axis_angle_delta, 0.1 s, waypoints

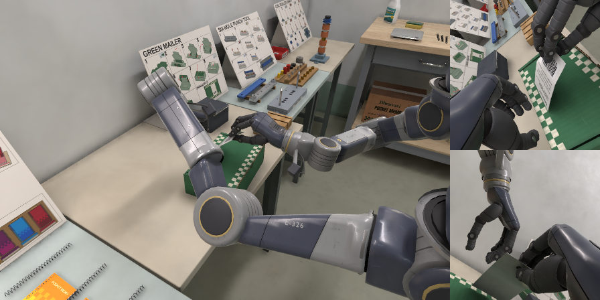R 539 -85 956, 86 7 -50, 50 5 87, 0, tips 15 43 124, 20 53 125, 4 54 125, -12 48 121, -28 50 110. L 622 -18 938, 3 0 -100, -10 100 0, 30, tips 15 -24 124, 21 -69 125, 4 -69 125, -13 -70 122, -27 -72 109. Base. Camera 211 514 1402, 42 -69 -59, -86 -52 0

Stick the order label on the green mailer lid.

right position: -1.6 -0.1 -3.8; rotation: 0.33 -0.16 0.93 1.1; thumb: 0.2 1.5 -0.6; index: 0.0 -0.9 -0.3; middle: 0.1 -0.5 -0.2; ring: 0.0 0.0 0.0; little: 0.0 0.0 0.0
left position: -0.4 -4.2 -0.7; rotation: -0.68 -0.73 0.07 0.5; thumb: 0.0 0.0 0.0; index: 0.0 0.0 0.0; middle: 0.0 0.0 0.1; little: 0.0 -0.1 0.0
base: 0.0 0.0 0.0
